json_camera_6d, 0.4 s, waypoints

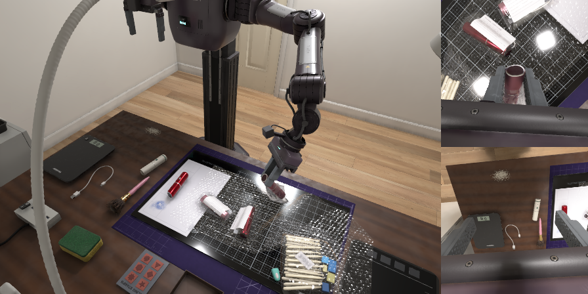R -238 -365 914, -1 77 64, 87 32 -38, 110. L 137 93 830, -42 79 45, -17 -55 82, 25. Camera 716, 1 -77 -63
{"right": {"position": [-0.238, -0.365, 0.914], "rotation": [0.496, -0.547, 0.674, 0.868, 0.324, -0.376], "gripper": 0.110}, "left": {"position": [0.137, 0.093, 0.830], "rotation": [-0.892, -0.266, -0.366, -0.171, -0.552, 0.816], "gripper": 0.025}}

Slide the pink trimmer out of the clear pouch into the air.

{"right": {"position": [-0.238, -0.365, 0.915], "rotation": [0.496, -0.547, 0.674, 0.868, 0.325, -0.376], "gripper": 0.110}, "left": {"position": [0.126, 0.114, 0.851], "rotation": [-0.983, -0.091, -0.157, -0.082, -0.549, 0.832], "gripper": 0.000}}
